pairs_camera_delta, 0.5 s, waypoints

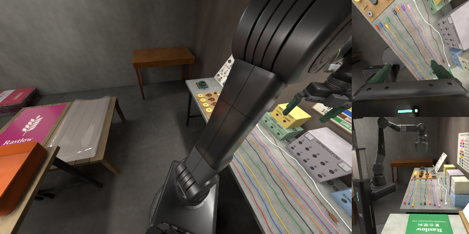R 486 -6 443, 0 69 73, 95 23 -21, 110. Base. Head 18 47. Camera 714, 0 -69 -73

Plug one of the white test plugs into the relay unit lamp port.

position x=+0 y=+88 z=+94 | base forward=+0 left=+0 turn_left=+0.0
